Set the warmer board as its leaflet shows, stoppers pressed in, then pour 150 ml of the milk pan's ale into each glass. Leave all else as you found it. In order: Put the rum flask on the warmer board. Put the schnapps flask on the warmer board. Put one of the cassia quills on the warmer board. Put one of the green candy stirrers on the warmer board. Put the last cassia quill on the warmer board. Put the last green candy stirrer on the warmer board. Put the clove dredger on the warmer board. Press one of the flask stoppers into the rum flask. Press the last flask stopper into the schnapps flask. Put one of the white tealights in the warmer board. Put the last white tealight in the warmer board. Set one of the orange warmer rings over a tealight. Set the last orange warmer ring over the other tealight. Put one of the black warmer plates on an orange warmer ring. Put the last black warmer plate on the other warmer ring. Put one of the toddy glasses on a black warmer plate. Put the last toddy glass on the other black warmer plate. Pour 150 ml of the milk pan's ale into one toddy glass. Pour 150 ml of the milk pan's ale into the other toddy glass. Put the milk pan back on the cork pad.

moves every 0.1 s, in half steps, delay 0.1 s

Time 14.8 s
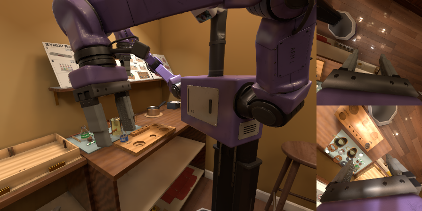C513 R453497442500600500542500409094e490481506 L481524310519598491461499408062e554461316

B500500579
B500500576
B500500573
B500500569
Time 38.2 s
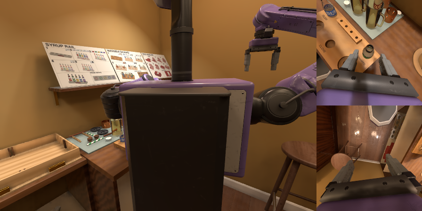C513 R613498415500600500404500527094e638482345 L496570507431572496495500600062e480510448

Le478534509
Le480538508
Le484536505
hold
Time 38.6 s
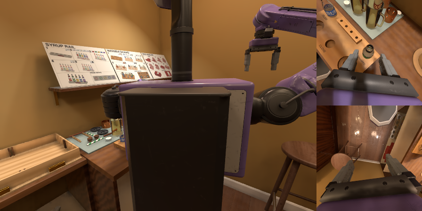C513 R614497415500600500404500527094e638482345 L496570507431572496495500600062e476515449

hold
hold
L500500500
hold
hold
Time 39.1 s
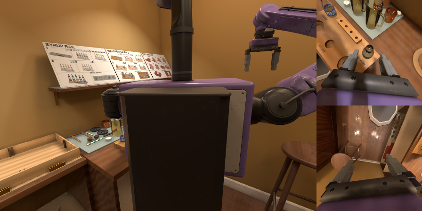C513 R614498415500600500404500527094e638482345 L495570507431572496495500600062e475518450

L493506501500502496500
L482510500501504489500
L461516498502504479500
L440518495503502468500e373474509
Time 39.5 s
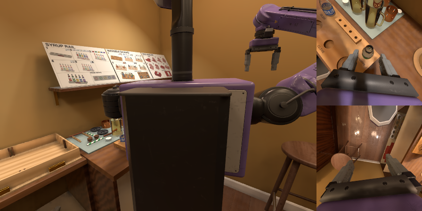C513 R614498415500600500404500527094e638482345 L494571507433575497496500600062e472518450

L419512484503498459500e342472500
L404502473502494454500e322476481
L398488458502488454500e317486463
L395480450503484454500e324496446
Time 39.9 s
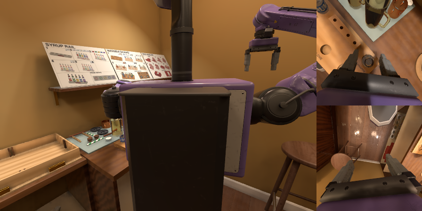C513 R614498415500600500404500527094e638482345 L480573505452588498495499600062e448515451

L394474443504480455500e332498428
L394472439503476457494e341504410
L396470435505474458500e357512400
L396470435506474461490
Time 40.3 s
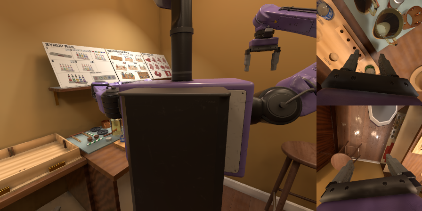C513 R613498415500600500404500527094e638482345 L463569496476597497484499599056e419514440

L396474435508472462500
L396478435509470464492
L398482436511470465500
L399486439511470465491
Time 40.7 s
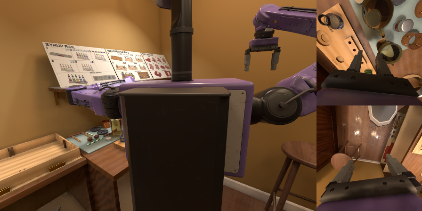C513 R613497415500600500404500527094e638482345 L445565485498600501468499595040e398517421

L400492441513470464500
L402498445515470465492
L404504450516468468500
L406512456518468469500
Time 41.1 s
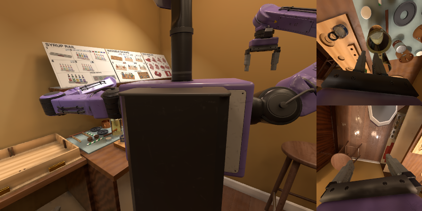C513 R613497415500600500404500527094e638482345 L428563476518598511452499588023e387522396

L410524462519468471500
L414534471520470472500
L422552486522470473500
L429568498524470474500
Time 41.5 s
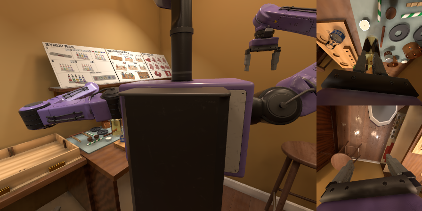C513 R613497415500600500404500527094e638482345 L413567470531591526436500577023e386528375

L441584515525472477500
L454590526523476480500
L469580527517482484500
L482558522512488490500
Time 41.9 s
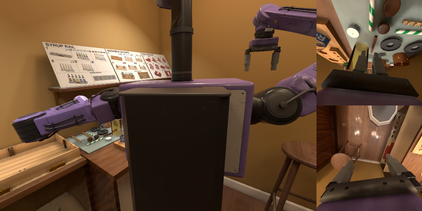C513 R613497415500600500404500527094e638482345 L404581472538582543425500566023e388536365

L491534513
hold
L499504502
hold
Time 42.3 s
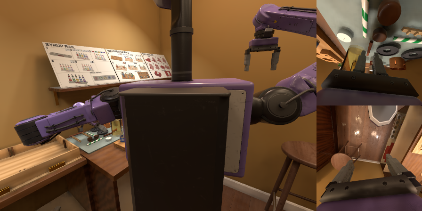C513 R613497415500600500404500527094e638482345 L402587475539579547423500564023e389539365

hold
L503510504
L505522507
L510536512
L511544514
